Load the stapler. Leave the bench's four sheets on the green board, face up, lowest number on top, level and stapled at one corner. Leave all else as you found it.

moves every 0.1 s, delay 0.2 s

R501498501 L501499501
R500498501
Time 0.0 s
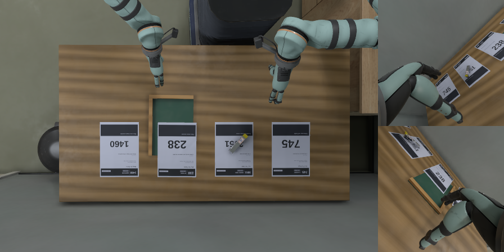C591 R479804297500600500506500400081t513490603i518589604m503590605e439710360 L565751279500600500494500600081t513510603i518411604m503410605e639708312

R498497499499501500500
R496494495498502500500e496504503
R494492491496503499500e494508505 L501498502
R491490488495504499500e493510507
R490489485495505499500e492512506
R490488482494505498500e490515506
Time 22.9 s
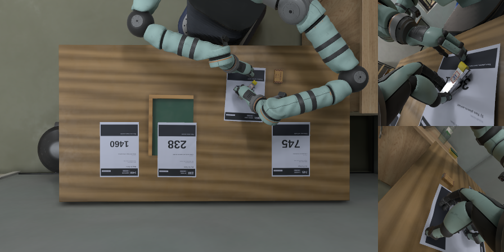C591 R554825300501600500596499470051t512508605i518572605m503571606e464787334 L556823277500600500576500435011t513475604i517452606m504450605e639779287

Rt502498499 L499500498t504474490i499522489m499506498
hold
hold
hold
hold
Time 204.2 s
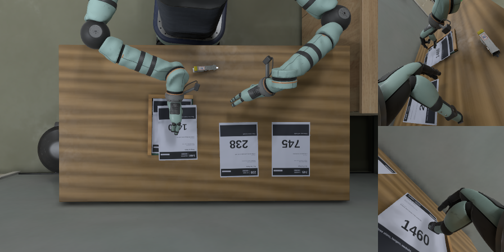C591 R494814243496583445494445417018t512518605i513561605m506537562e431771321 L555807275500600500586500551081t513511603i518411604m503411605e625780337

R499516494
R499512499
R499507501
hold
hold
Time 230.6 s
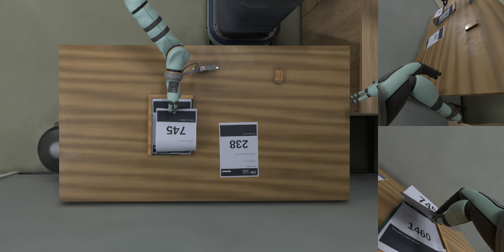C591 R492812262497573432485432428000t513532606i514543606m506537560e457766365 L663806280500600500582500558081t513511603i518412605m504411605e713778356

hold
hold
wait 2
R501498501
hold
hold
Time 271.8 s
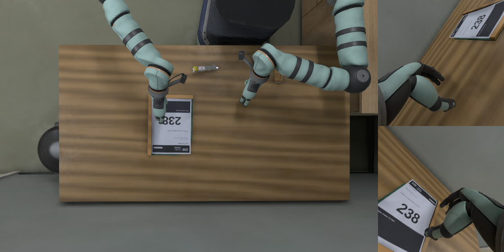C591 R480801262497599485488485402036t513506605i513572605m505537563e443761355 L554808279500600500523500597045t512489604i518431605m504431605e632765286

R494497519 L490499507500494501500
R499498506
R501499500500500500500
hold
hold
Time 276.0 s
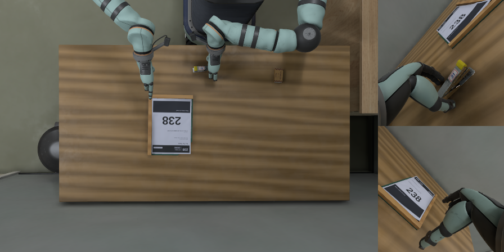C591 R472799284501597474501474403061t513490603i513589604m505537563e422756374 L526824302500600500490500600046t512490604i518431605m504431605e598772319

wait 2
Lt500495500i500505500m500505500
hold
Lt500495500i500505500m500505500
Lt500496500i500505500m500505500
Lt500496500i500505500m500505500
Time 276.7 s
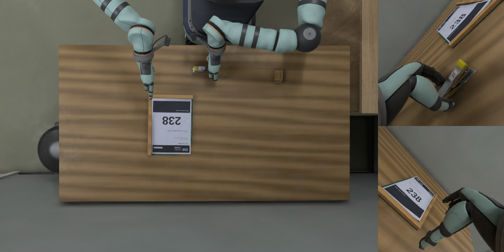C591 R472799284501597474501474403061t513490603i513589604m505537563e422756374 L527824302500600500490500600040t512487604i518435605m504435605e599771319

Lt500496500i500505500m500505500
Lt500496500i500505500m500505500
Lt500496500i500505500m500505500
Lt500496500i500505500m500505500
Lt500496500i500505500m500505500
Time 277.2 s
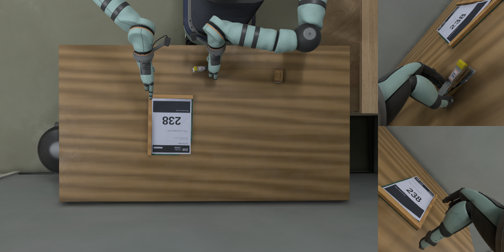C591 R472799284501597474501474403061t513490603i513589604m505537563e422756374 L527824302500600500490500600027t513481604i518442605m504442605e599771319

Lt500496500i500505500m500505500
Lt500496500i500505500m500505500
Lt500501500i500506500m500503500
L501499501t501491498i500506498m500503499
Lt502480493i499511495m500505497
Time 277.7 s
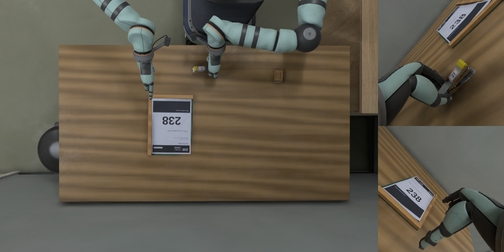C591 R472799284501597474501474403061t513490603i513589604m505537563e422756374 L527824302500600500490500600016t513477605i518449606m504449606e599771319

Lt503471489i499515493m500507496
Lt503473489i499515493
Lt503473489i499517493m500509496
hold
hold
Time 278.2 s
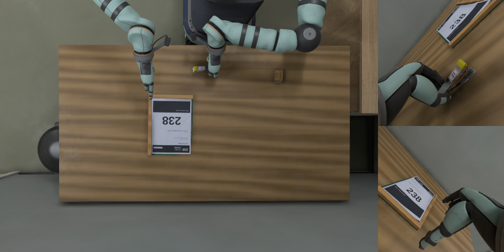C591 R472799284501597474501474403061t513490603i513589604m505537563e422756374 L527824302500600500490500599013t513475604i519450605m503450605e599772319

hold
Rt504502501i501502499
Rt527519502i503511495m500501513
Rt547544492i505519490m498522537
Rt545567475i508529480m498566538
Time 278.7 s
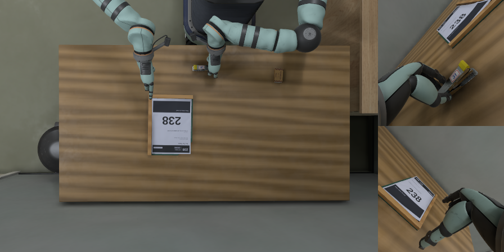C591 R472799284501597474501474403060t514490603i513589604m505537563e422756374 L527824302500600500490500599013t513476604i521451605m503450605e599772319

Rt516576461i507522484m499584514
Rt489560465i505514488m501571486
hold
Rt487513493i500499501m500511490
Rt495497503i495481515m499485510
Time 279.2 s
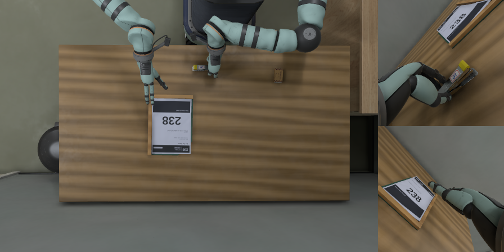C591 R472799284501597474501474403031t562573571i521616586m503616597e422756374 L527824302500600500490500599013t513476604i521451605m503450605e599772319

Rt494483510i491453523m499443517
Rt486471510i494434517m501417491
Rt477463502i498442506m502432466 Lt504473489i495517492
Rt476467497i500465498m502465459
Rt483478495i500485497
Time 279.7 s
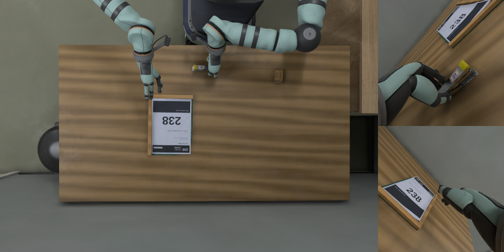C591 R472799284501597474501474403000t543571573i514576607m503572604e422756374 L527824302500600500490500599013t513476604i521451605m503450605e599772319

Rt492490497i500495499
Rt495496497
R504499498500498500500i500498499 L501491501
R510499494499495500500t498499498 L501478501
R517499490498492500500 L503471495500501500500
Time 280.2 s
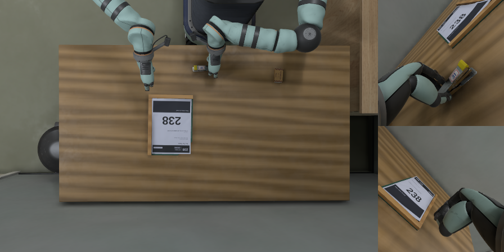C591 R472799284501597474501474403000t520538570i514542605m505537563e422756374 L527824302500600500490500600013t513476604i519451605m503450605e599772319

R523499485498488499500 L507470485500503500500
R527500481497486499500i500501500 L512477473500505500500
R528500480497486499500i500501500 L516490462500507500500
R528500480497485499500i500501500 L519498455500508500500
R528500481497485499500i500501500 L520500454499509500500
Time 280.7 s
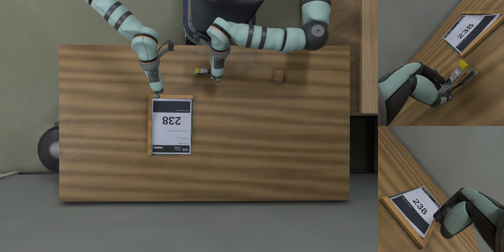C591 R481800277506596472517471406000t518537568i515538604m505537563e424760366 L529812295500600500494500600013t513476604i519451605m503450605e603766319

R528500481497485499500i500501500 L519500454499509501500
R527499481496485499500i500501500 L519500454499509501500
R527499481496486499500i500501500 L519500454499509500500
R526500482497486499500 L519500454499509500500
R523500485498488499500i500501500 L517500458499508501500
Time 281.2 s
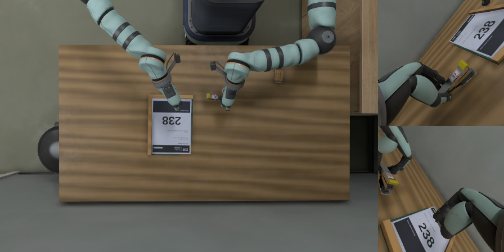C591 R497801265516594470543466416000t518536568i515537604m505537563e430766353 L539812269500600501511499599013t513476604i519451605m503450605e612775318

R518499489498491499500 L514500466499506501500
R511498494498495500500 L509499479499504500500
R504498499499498500500 L504498493
hold
R501498502
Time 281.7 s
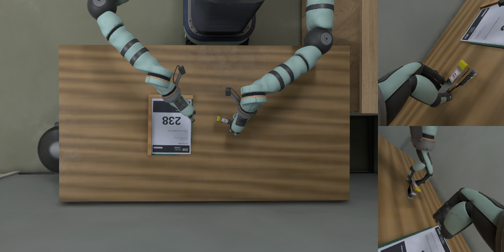C591 R507801257523593471557463427000t518536568i515537603m505537563e436770343 L547813249500600501524499597013t513476604i519451605m503450605e610778318

L501499501
hold
hold
L501498502 B503500499
B513498495
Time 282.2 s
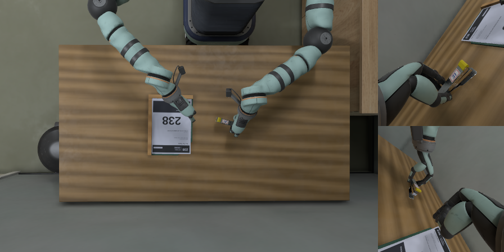C591 R508801257523593471558463427000t518536568i515537603m505537563e437771343 L547813248500600500524500597013t513476604i519451605m503450605e610778318

B526496491
B538495487
Ri500501500 B545494485
B548493484
B546494484
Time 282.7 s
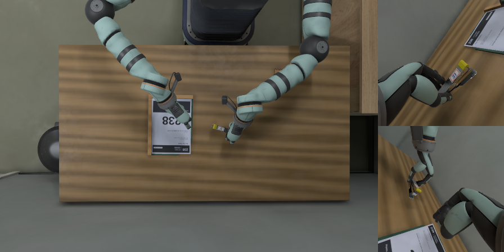C591 R502801249523593470556462426000t518536568i515537603m505537563e434771335 L542812239500600500526500596013t513476604i519451605m503450605e606778307

B539495486
B529496490
B516498495
hold
R503496504
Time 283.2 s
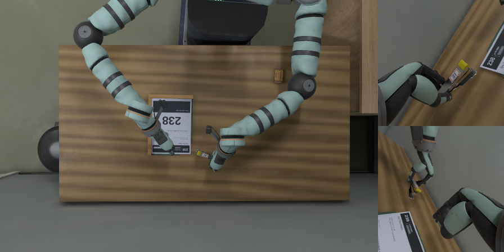C591 R489802228521593469552463423000t518536568i515537603m505537563e425770320 L528813216500600500531500595013t513476604i519451605m503450605e597777281

hold
hold
hold
hold
hold
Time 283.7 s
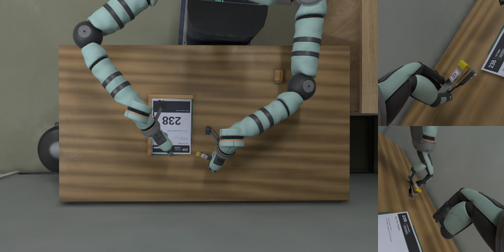C591 R489801228521593469551462423000t518536568i515537603m505537563e425771319 L528813216500600500532500595013t513476604i519451605m503450605e596778280

hold
hold
hold
L500509502
L499519504
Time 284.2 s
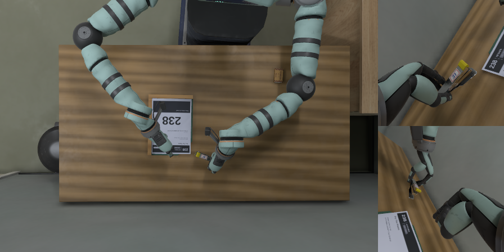C591 R489801227521593469552463423000t518536568i515537603m505537563e425771319 L528813215500600500532500595013t513476604i519451605m503450605e596778280

L499521504
L499517503
L500512503
L500507502
L501503502
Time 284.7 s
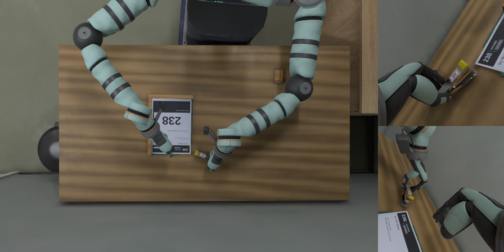C591 R489801227521593469552463423000t518536568i515537603m505537563e425771319 L527822216500600500532500595013t513476604i519451605m503450605e596782281

hold
L502499501
hold
R502499501 L501499501
R507502500500501500500 L497499499
R512505498500502500500 L494499497
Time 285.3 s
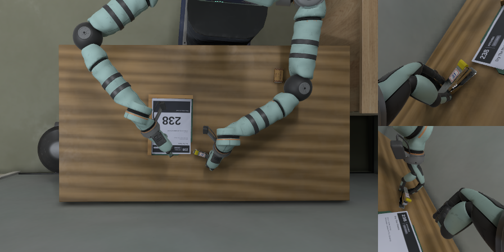C591 R489801227521593469552463423000t518536568i515537603m505537563e425771319 L527824216500600500532500595013t513476604i519451605m503450605e596784281

R517509496500503500500 L492499499
R522512495500504500500 L491499502
R524512495499504500500 L491499503
R523511495499504500500 L491498505
R518509496500503500500 L492499505
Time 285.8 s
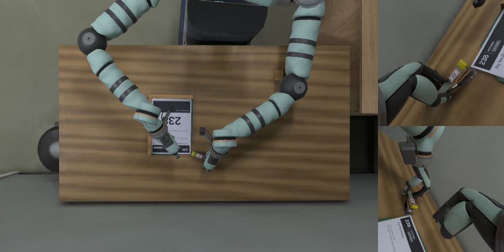C591 R496806225520593468548463421000t518536568i515537603m505537563e429773314 L523824215500600500532500595013t513476604i519451605m503450605e592783281

R513506498500502501500 L492499505
R507502500
L499499503
hold
hold
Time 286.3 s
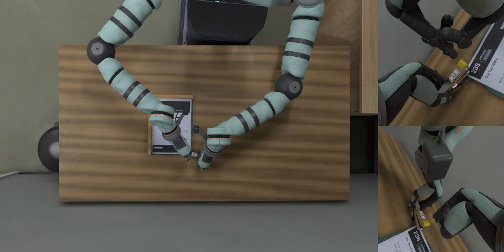C591 R504811223518593467544463419000t518536568i515537603m505537563e434778309 L519824217500600500532500595013t513476604i519451605m503450605e588783282

R500507500500498500500
R500515499500496500500
R499515499
R498513501500499500500
R498511502500499500500
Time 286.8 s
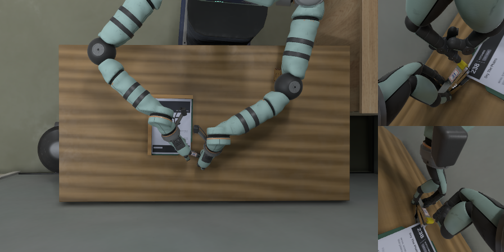C591 R504815222519593468547463420000t518536568i515537603m505537563e434779309 L519824217500600500532500595013t513476604i519451605m503450605e588783282

R498510502
R499509502
R500509501i499502501
R501511501
R501513500i499502501
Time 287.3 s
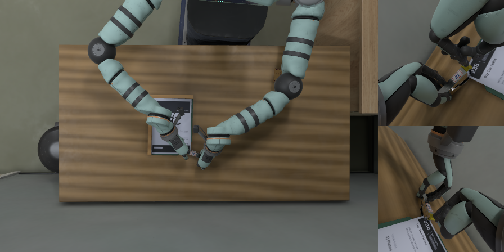C591 R503820223520593468548462421000t518536568i515538604m505537563e433782310 L519824217500600500532500595013t513476604i519451605m503450605e588783282

Ri499504501
R500511499
hold
Ri499501500
R500508500
R501502500501501500500
R503495500501502500500
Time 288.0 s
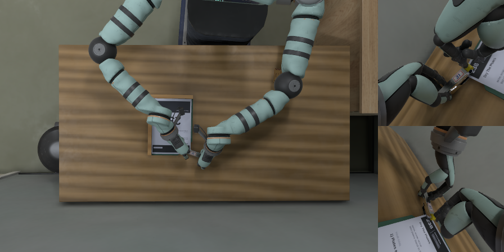C591 R503821223520592467548462421000t518537568i514541605m505537563e434784310 L519824217500600500532500595013t513476604i519451605m503450605e588783282

R504487500500503501500
R503482501500503501500
R497479505
R489476508
R478470512i500501500
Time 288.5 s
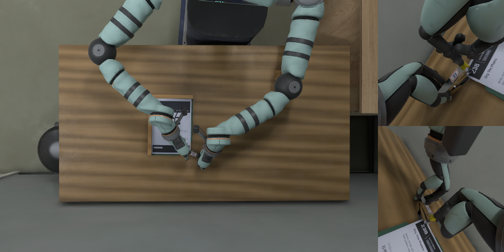C591 R503816223518593467545463419000t518537568i515540604m505537563e434782309 L518824217500600500532500595013t513476604i519451605m503450605e588783282

R470465514 L502499501
R472468514i500501500e484476520 L507498499
R479475511i500501500 L513498497
R490486506i500501500 L516498496
R498494502i500501500 L515496496
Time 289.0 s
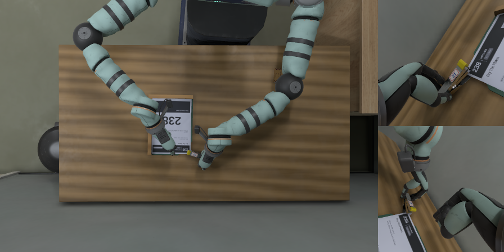C591 R490801229518593467545462419000t518537568i515538604m505537563e425771318 L520824216500600500532500595013t513476604i519451605m503450605e589783282

Ri499500500 L513487496
Ri499500500 L510478498
R501499502i500501501 L509472499
Ri500502501 L507473500
L504482500
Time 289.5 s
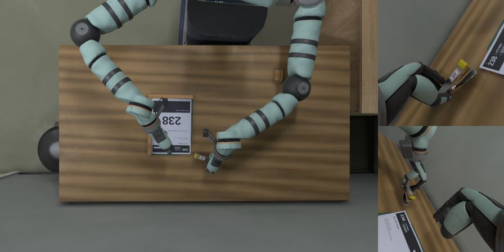C591 R488799230518593467545463419000t518537568i515538604m505537563e424768321 L527818214500600500532500595013t513476604i519451605m503450605e594781281

hold
hold
hold
R498498504500502500500 L505498504500508500500
R494498508501504500500 L509498507500517500500
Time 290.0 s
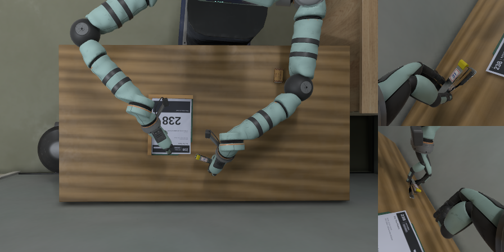C591 R488799230518593467545463419000t518537568i515540605m505537563e424768321 L528812213500600500532500595013t513476604i519451605m503450605e595778280

R491498511501506500500 L512498510500524501500e521506500
R489498512501507500500 L514498511500529501500e521507500
R486498514502508501500 L514498510500530500500
R484499516502508501500 L514499510500530500500
R483499516502509501500 L513498510500530500500
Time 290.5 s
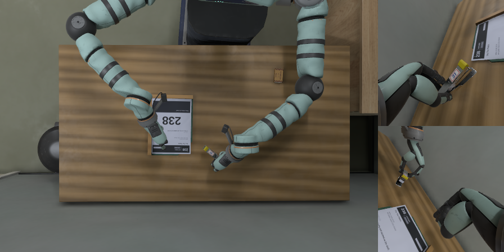C591 R483799234515593467537464414000t518537568i515540605m505537563e421767325 L533812217500600500566500575013t513476604i519451605m503450605e604780280

R484499516502509500500 L513499511501530500500
R484498516502509500500 L514498511501531500500
R484498516502509501500 L514498511500531500500
R484499516502509501500 L513498510500530500500
R484499516502509501500 L513499510500530500500
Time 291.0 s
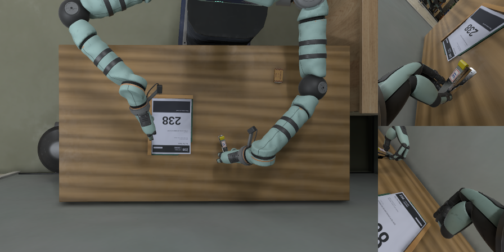C591 R473799243509595468521467408000t518537568i515540605m505537563e417763334 L540812222500600500596500527013t513476604i519451605m503450605e609784281

R483498516502509501500 L514498511500530500500t503472488m502509496
R483498516502509500500 L514499511500530500500
R484498516502509500500 L513505510500528499500
R485499516503509501500 L511512510500525499500m500508497
R486499514502508501500 L507520507500515499500
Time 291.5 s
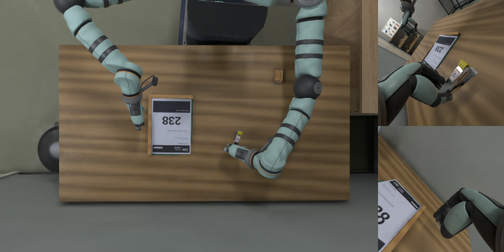C591 R463799251503596471505471405000t518537568i515540605m505537563e414760344 L547812227499600500595501470013t513476604i519451605m505450605e604783280

R488499512502506500500 L504525503500505499500
R491498510502505500500 L502521502
R495498507501504501500 L501512502
R498498504 L501504503
L502500502500500500500
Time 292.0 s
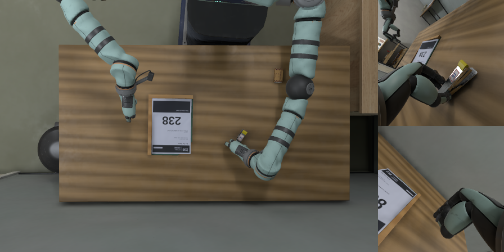C591 R456799257499597474493474404000t518537568i515540605m505537563e413756351 L549824229500600500588500453013t513475604i519451605m504449605e598786281

L502499502
hold
L501499502
Lt503479492i498514494m500507497
Lt501493498i499505498m500502499
Lt500501500i500499500m500499500
Lt500501500
Lt500501500i500498500m500498500
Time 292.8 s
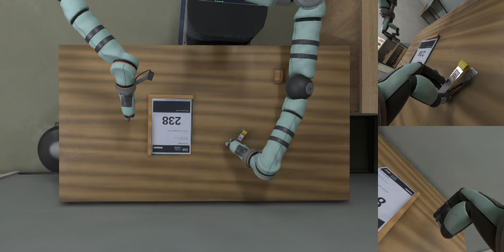C591 R456799258498597474493474404000t518537568i515540605m505537563e413756352 L549824229500600500588500453014t513476604i519450605m504449605e598786281

Lt500502500i500498500m500498500
Lt500505500i500493500m500494500
Lt500510500i499488500m500489500
Lt500511500i499486500m499487500
Lt500507500
hold
Li499498500
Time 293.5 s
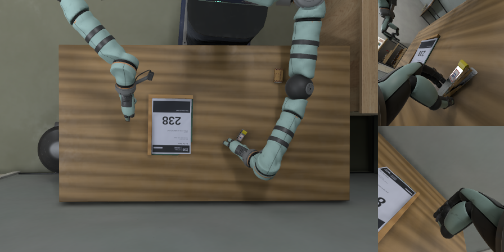C591 R456799258498597474493474404000t518537568i515540605m505537563e413756352 L549824229500600500588500453036t512486605i519438605m504438606e598786281

hold
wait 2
L501497502
L501494502
L501486503
L502476503
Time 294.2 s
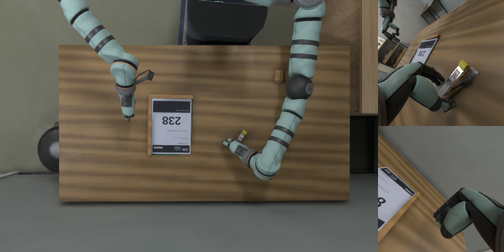C591 R456799258498597474493474404000t518537568i515540605m505537563e413756352 L549824229500600500588500453044t512489604i518433605m503433606e598786281

L505469504
L508464507500499500500
R501498501 L516461511500496501500
L526460514500492501500
L537469515500483502500e555499507
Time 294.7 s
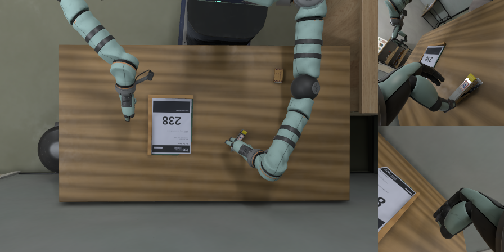C591 R456799258498597474493474404000t518537568i515540605m505537563e413756352 L551809230500600500589500454044t512489604i518433605m503433606e601781280

L544480514501475502500
L548487513501471503500
L548489512501470503500
L547490512501470503500
L546489511500470503500
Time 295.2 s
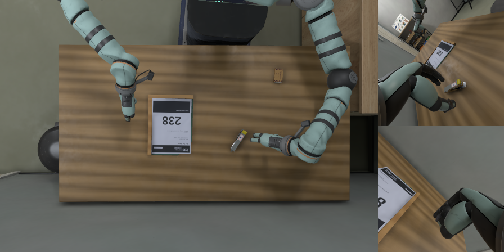C591 R456799258498597474493474404000t518537568i515540605m505537563e413756352 L572797237497600498600503493044t512489604i518433605m503433606e632782287

L546489511500470503500
L545490511501472503500
L538491510501476502500
L528493508500482501500
L515496504500490501500
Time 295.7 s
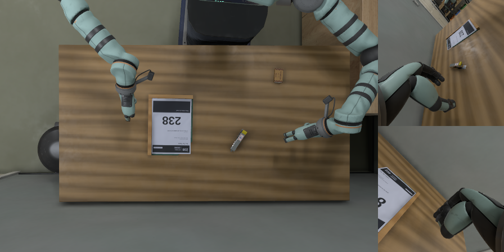C591 R456799258498597474493474404000t518537568i515540605m505537563e413756352 L597791243493600496588508547044t512489604i518433605m503433606e659780306

L505498501
hold
hold
L500498502
hold
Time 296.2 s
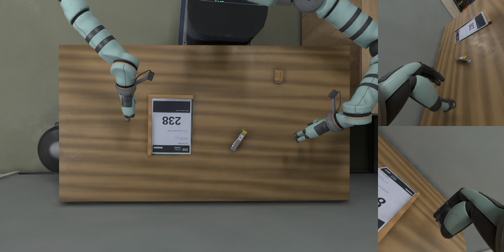C591 R456799258498597474493474404000t518537568i515540605m505537563e413756351 L603790244492600495581509558044t512489604i518433605m503433606e665777313

Rt500500502i499503501
Rt499498514i499515503m500501509
Rt497484532i500532504m499512529
Rt496465534i501540500m499531539
Rt496456522i504536497m499548532
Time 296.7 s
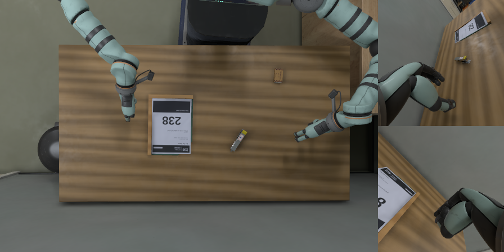C591 R456799258498597474493474404000t517537576i514547607m505537568e413756351 L603790244492600495581509558044t512489604i518433605m503433606e665777313

Ri504523496m500537515
Rm500526502
Rt500493498
hold
hold
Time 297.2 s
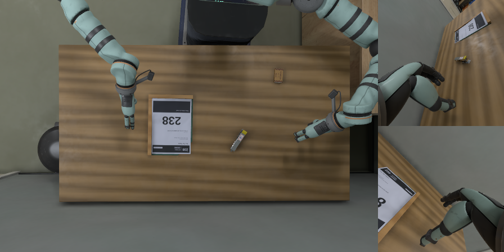C591 R456799258498597474493474404081t513492604i518588605m504586606e413756351 L603790244492600495581509558044t512489604i518433605m503433606e665777313

Rm500501500
hold
hold
hold
hold
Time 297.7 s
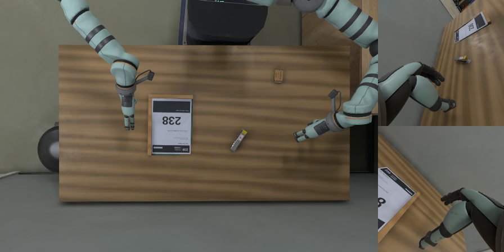C591 R456799258498597474493474404081t513490603i518589604m504590605e413756351 L603790244492600495581509558044t512489604i518433605m503433606e665777313

hold
hold
hold
hold
hold
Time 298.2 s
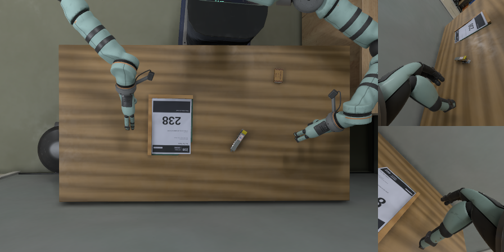C591 R456799258498597474493474404081t513490603i518589604m504590605e413756351 L603790244492600495581509558044t512489604i518433605m503433606e665777313

done
